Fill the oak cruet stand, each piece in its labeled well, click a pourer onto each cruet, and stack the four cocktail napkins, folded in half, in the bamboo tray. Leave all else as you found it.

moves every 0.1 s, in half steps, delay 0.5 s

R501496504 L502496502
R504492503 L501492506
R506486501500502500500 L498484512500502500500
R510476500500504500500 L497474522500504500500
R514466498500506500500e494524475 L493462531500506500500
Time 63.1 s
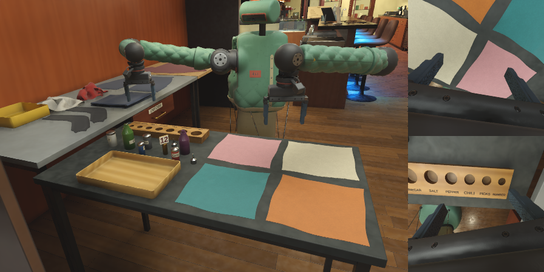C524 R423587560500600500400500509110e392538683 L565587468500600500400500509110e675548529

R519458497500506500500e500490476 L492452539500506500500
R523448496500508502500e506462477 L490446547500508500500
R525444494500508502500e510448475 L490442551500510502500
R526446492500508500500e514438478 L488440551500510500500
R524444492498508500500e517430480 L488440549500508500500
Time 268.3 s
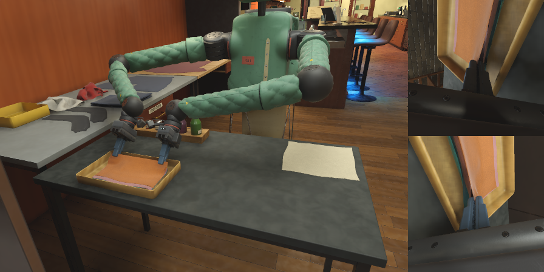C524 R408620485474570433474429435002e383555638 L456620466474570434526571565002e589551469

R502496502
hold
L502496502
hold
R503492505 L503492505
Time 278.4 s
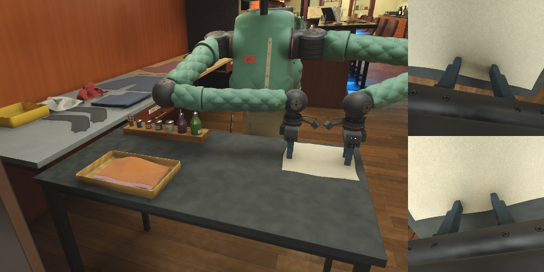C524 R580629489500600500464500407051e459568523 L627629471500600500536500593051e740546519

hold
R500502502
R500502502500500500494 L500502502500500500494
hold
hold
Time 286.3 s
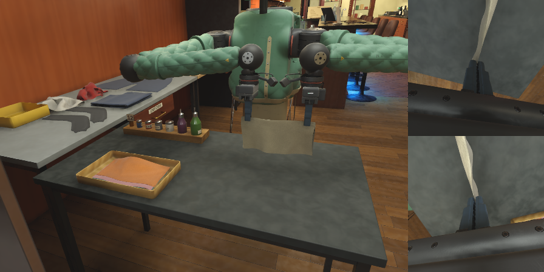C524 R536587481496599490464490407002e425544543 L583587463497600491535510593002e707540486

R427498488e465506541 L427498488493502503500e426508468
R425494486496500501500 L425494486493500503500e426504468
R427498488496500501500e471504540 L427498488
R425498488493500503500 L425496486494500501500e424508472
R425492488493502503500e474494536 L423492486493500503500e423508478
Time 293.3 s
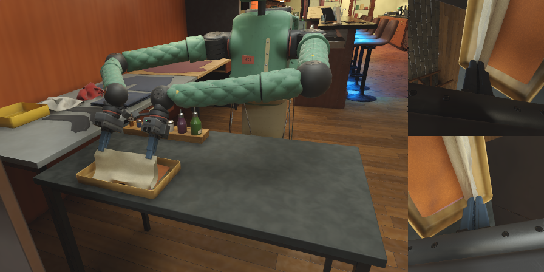C524 R403607471477580444471440426002e384551623 L449607453477580444529560574002e587548470

R511514520493498503500 L509514520493500503500e489510504
R509514520493500503500 L509514520494500501500
R509516520494500501500 L509516520496500501500
R509516520496500501500 L509514520495500503500
R509514520495500503500 L511516520493500503500
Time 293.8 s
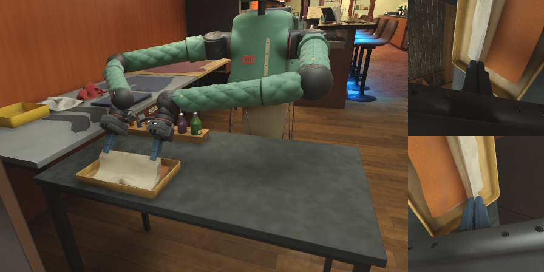C524 R404611476476576439472435430002e383552630 L451611457475576439528565570002e588550469

R509512518495500503500 L509514518
R508510515496500501500 L508510515496500501500
R506506511 L506506513
R505504509498500502500 L505504509
hold
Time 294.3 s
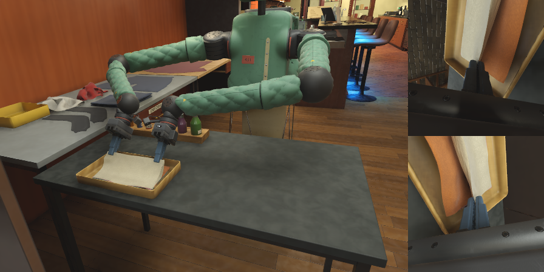C524 R406617481475572435474430433002e383554635 L453617462473572435526570567002e589552469

hold
hold
R503496505 L504498503
L503496505
R503496507 L505496507
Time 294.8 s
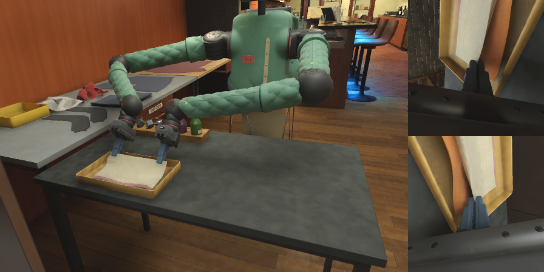C524 R408620484474570433475428435002e383555638 L455620465473570434526572565002e589555470

R503496507500500500513 L505496507498500500513
R503496505
L502496502
hold
hold
hold
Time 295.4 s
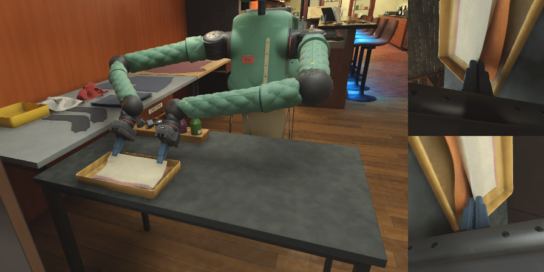C524 R408620485474570433475428435002e383555639 L455620466473570434526572565002e589555470

hold
R503492505 L503492505
R507488509 L505488509
R508482513 L508484515
R509478518 L509480520
R509474522 L511474522500498502500
R510470524500500500503 L511470522500498500503
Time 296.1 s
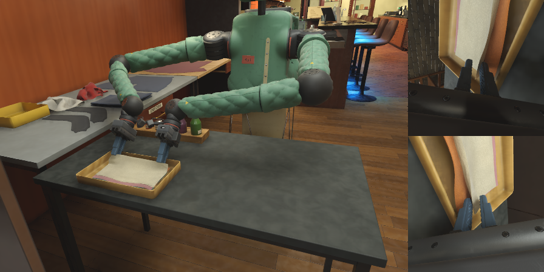C524 R408620485474570433475428435015e383555639 L455620466473569433526572564015e589555470

R511468520507500497500 L509468520507500497500e492486501
R508466515513500494507 L506466515513500496506
R503464507519500493500 L505464509519500493500
R502466502524502492505 L503466505524500492504
R502464500526500490500 L504464501526500490500
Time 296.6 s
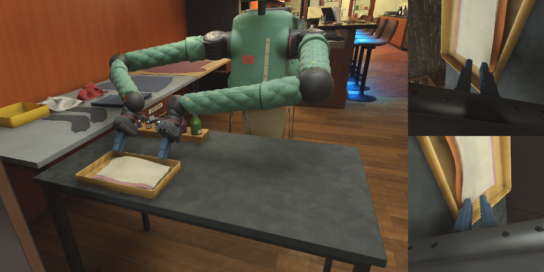C524 R409616489474570433475428435015e383554643 L456616470473569433525572564015e590553469

R504462501528500490504 L504462501528500490505
R504460503528500490500e501484454 L502462502528500490500
R504460503526500490504e501484456 L502462502526500490504
R502460502526500490500e501484454 L502462502526500490500
R504464503528500490503 L504464503526500490503e481496505
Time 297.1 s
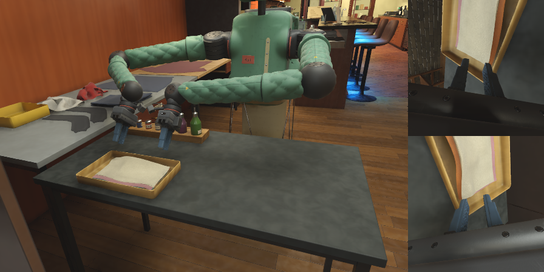C524 R410608492477579443471438427027e382550642 L458608473477578442529562573026e590549469

R502464500524500490500 L504464503524500492500
R504468501520500491500 L504468503519500493500
R503476505515500494500 L504478503515500494500
R504482503511500498500 L502482502511500496500
R502490500506500499500 L502490502
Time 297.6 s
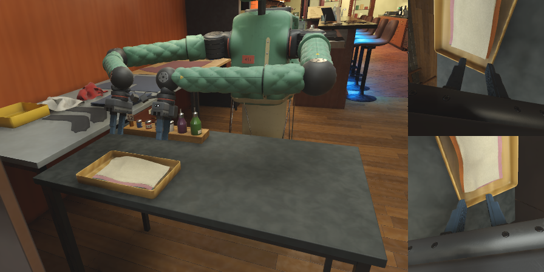C524 R411599492486592464466461414035e382545633 L458599473486592463534539585035e590546469

R502494500502500500503 L502494502502500500503
hold
hold
hold
hold
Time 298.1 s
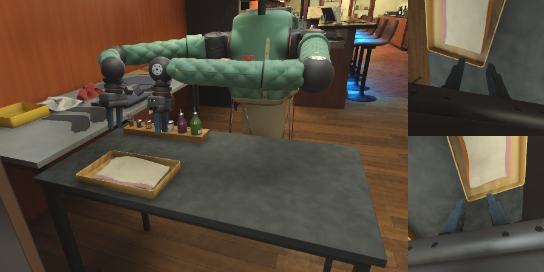C524 R411593492492597479464478409038e383542626 L458593474491597478536523590038e588544469

hold
R501490506 L510490504
R500482512502500498507 L521484505502500498507
R501472520 L533474509
R502466525504500499509 L542468515504500499515
R501460533506500499500 L552460516504500499500
R498456536506500499508 L558456517506500499507
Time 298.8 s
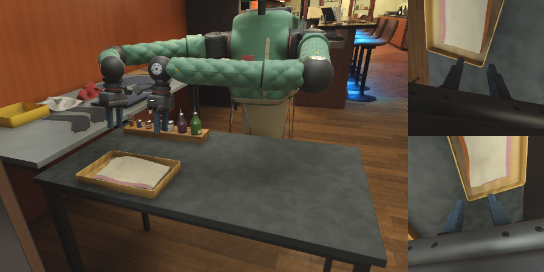C524 R411592492492598481464479409041e383542625 L458592474492598480536521591041e588544469

R496452538506500499500 L562452520507500497500
R498452538507500497507 L562454520507500497508e536482492
R498452538507500497500 L562452518507500497500e538480492
R498452540507500497508 L564450518507500497508e535490494
R498450540506500499500 L564452520507500497500e537492494
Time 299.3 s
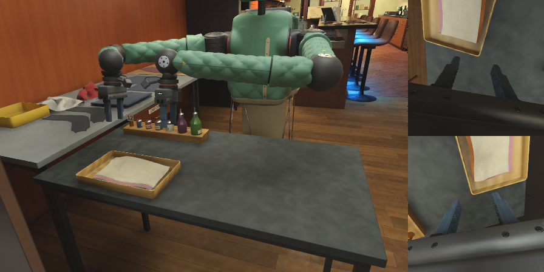C524 R410587496494598483464482409056e382540629 L465587476493598482536519591056e595542467

R498452538506500499508 L564454520507500497507
R498454538507500497500e498500500 L562454520507500497500e539476496
R496450538507500497507e500490510 L562452518507500497508e545448497
R498452538 L562452520507500497500e545446499
R500452538504500499508 L562452520507500497508
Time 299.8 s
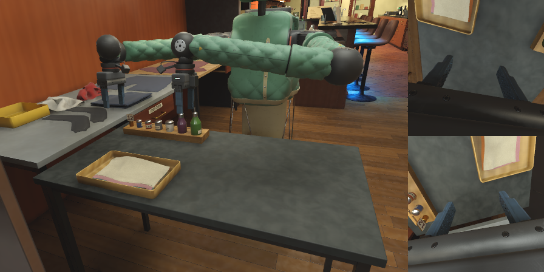C524 R409574507496599489463488408079e382537635 L482574481495599488537513592079e608538464

R500452538507500497500 L562452520507500497500
R498454538509500497506 L562454518507500497505e544474501
R497458534 L556458515507500497500e540470502
R500464528504500499500 L546462513504500499503e530480503
R500472522 L537474512504500499500
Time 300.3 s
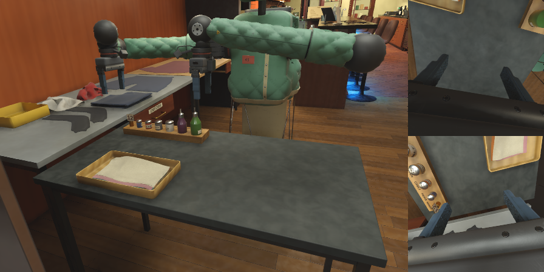C524 R408563516498600494463493407094e382533641 L496564485497600493537508593094e621527463

R501480516504500499500 L527480508
R501486508 L514488504
L506494503
hold
hold
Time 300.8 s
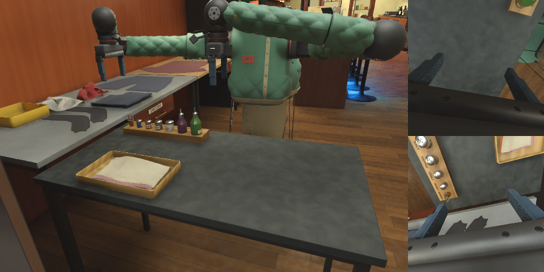C524 R407551526500600498463498407108e382531646 L512552489499600498537502593110e633520463

R507500497500506502500
R509506491500510502497
R511516483500516500500
R512522476500522500500
R517528468500526500495
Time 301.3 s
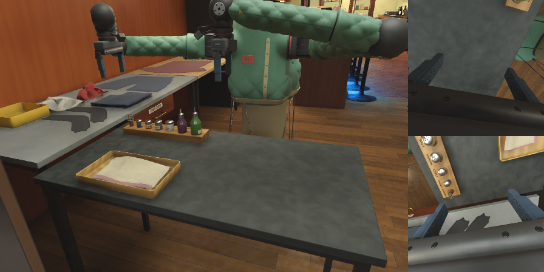C524 R407549528500600500463500407108e382531646 L516549490500600500537500593110e636519463

R520530465498530500490
R518532464498532500500
R518530466500532500495
R518532464500532500500
R520532465500532500495e503508458
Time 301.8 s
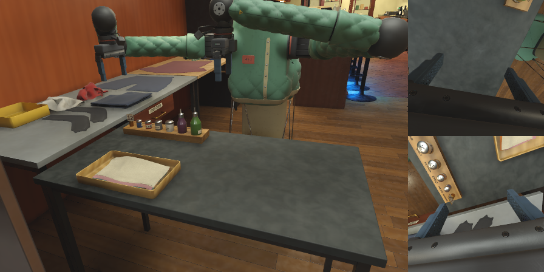C524 R408553525500600500453500412105e382531643 L516549490500600500537500593110e636519463

R520532465500532500500e503506458
R518532464500534502495e505506454
R518532464498532502500
R518532464498532500495
R520530463498532500500
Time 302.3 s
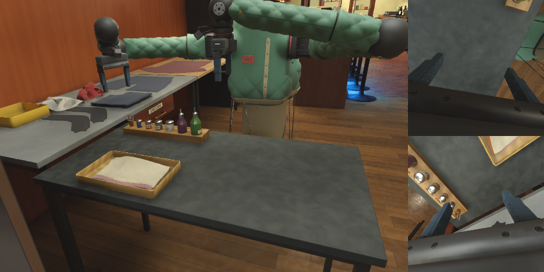C524 R412561516500600500432500427090e382534634 L516549490500600500537500593110e636519463

R520532463500532500495
R518532464500532500500
R518532462500534500495
R518532464500534500500
R520534465500532500495
